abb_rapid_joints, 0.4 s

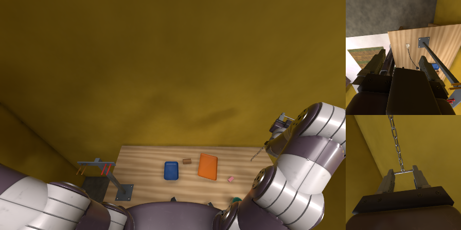R joints 42 22 16 120 0 -68 0, 464 -550 1414, 74 -67 -1, 67 74 0, 49. L joints 78 13 17 118 0 32 -4, 127 497 1247, 0 0 -100, 96 -28 0, 94. Torso joints 981. Base. Camera 23 1 1864, 72 0 -70, 1 -100 0
T_ROB_R: MoveAbsJ [41.8,22.4,16.3,119.7,0.2,-68.0,0.1], vmax, fine, tool0;
T_ROB_R: g_MoveTo 49.0;
T_ROB_L: MoveAbsJ [77.8,12.6,17.3,118.2,0.0,32.1,-4.4], vmax, fine, tool0;
T_ROB_L: g_MoveTo 94.0;
Set_torso [981.5];
Set_base [0.0,0.0,0.0];

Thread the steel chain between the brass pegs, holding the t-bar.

T_ROB_R: MoveAbsJ [41.7,22.4,16.3,119.7,0.2,-68.0,0.0], vmax, fine, tool0;
T_ROB_R: g_MoveTo 38.1;
T_ROB_L: MoveAbsJ [77.8,12.7,17.3,118.1,0.1,32.1,-4.4], vmax, fine, tool0;
Set_base [-0.5,0.5,0.0];
